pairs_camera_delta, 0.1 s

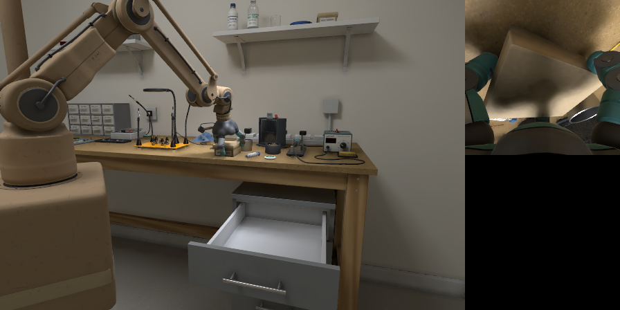R -23 -41 1184, 10 88 47, 30 -48 83, 103, tips 0 -60 120, 54 31 120, -55 31 120. Camera 1039, 0 -98 -19

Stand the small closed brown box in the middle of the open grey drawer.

position x=-1 y=-13 z=-5 rotation rx=+0.3 ry=+0.0 rz=-0.1 grip=-14 thumb thumb_x=+0 thumb_y=+5 thumb_z=+0 index index_x=-10 index_y=-6 index_z=+1 middle middle_x=+11 middle_y=-6 middle_z=+1
